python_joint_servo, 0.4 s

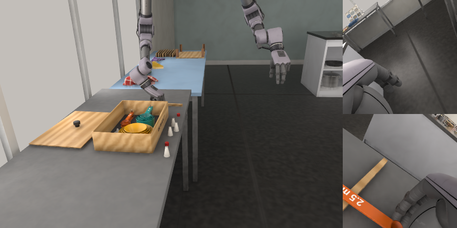R joints -27 5 87 48 -58 -98, 160 -200 22, 0 0 -100, 26 96 0, 19, tips 15 27 125, 22 61 126, 5 61 126, -11 40 66, -27 38 59. L joints -30 31 112 17 -43 16, 331 400 211, 0 0 -100, -100 0 0, 96, tips 15 10 123, 26 -104 125, 5 -104 125, -11 -40 66, -27 -38 59. Torso joints 789. Base. Camera 1605 -148 573, -92 1 -38, 3 100 -4
right.servo_j([-0.465, 0.090, 1.526, 0.839, -1.017, -1.702])
right.gripper.move(0.019)
right.move_thumb(0.015, 0.027, 0.125)
right.move_index(0.022, 0.061, 0.126)
right.move_middle(0.005, 0.061, 0.126)
right.move_ring(-0.011, 0.040, 0.066)
right.move_little(-0.027, 0.038, 0.059)
left.servo_j([-0.527, 0.540, 1.951, 0.300, -0.752, 0.287])
left.gripper.move(0.096)
left.move_thumb(0.015, 0.010, 0.123)
left.move_index(0.026, -0.104, 0.125)
left.move_middle(0.005, -0.104, 0.125)
left.move_ring(-0.011, -0.040, 0.066)
left.move_little(-0.027, -0.038, 0.059)
torso.move(0.789)
base.move(0.000, 0.000, 0.000)

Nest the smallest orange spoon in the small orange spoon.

right.servo_j([-0.465, 0.090, 1.525, 0.839, -1.017, -1.703])
right.gripper.move(0.003)
right.move_thumb(0.015, 0.033, 0.123)
right.move_index(0.022, 0.056, 0.125)
right.move_middle(0.005, 0.059, 0.125)
right.move_ring(-0.011, 0.040, 0.064)
right.move_little(-0.027, 0.038, 0.057)
left.move_thumb(0.015, 0.011, 0.123)
left.move_index(0.025, -0.104, 0.125)
left.move_middle(0.005, -0.103, 0.125)
